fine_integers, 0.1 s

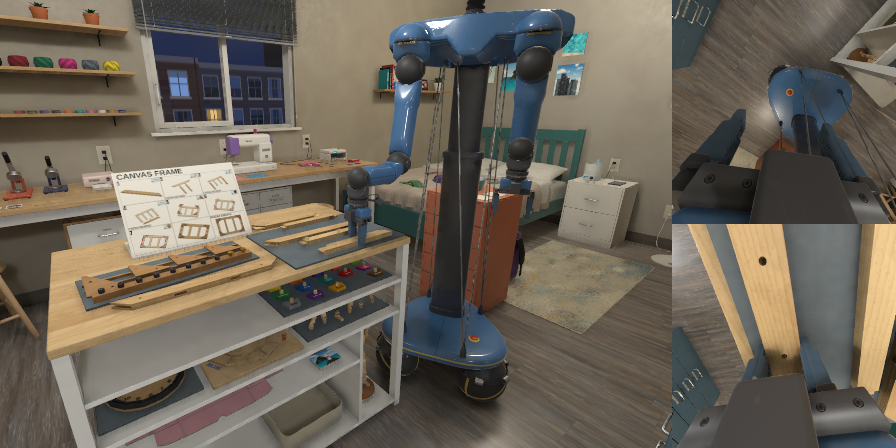R 461 -287 22, 0 0 -100, -48 -88 0, 40. L 235 206 115, 0 0 -100, 0 -100 0, 94. Base. Camera 1578 124 472, -87 -38 -31, -40 92 -1
46144,-28661,2238,30417,-7835,66,3980,23547,20565,11516,31415,1,-4,9400,0,0,0

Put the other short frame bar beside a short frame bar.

46092,-28741,4060,30412,-7829,101,48,23555,20554,11518,31416,1,-4,9400,11,18,0
